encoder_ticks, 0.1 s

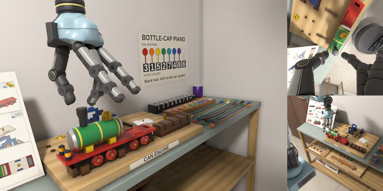R joints -61 49 -54 103 49 55 135, 670 265 206, 0 1 -100, -86 -52 0, 39, tips 0 -32 176, 30 125 157, 0 30 178, -30 118 163. Torso joints 596. Camera 229 402 280, 80 -57 -19, -59 -81 -6
1353,2605,1433,3217,2603,2673,3580,39,0,-32,176,30,125,157,0,30,178,-30,118,163,596

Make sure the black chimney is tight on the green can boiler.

1358,2613,1443,3219,2612,2662,3576,39,0,-32,176,30,125,157,0,30,178,-30,125,156,596
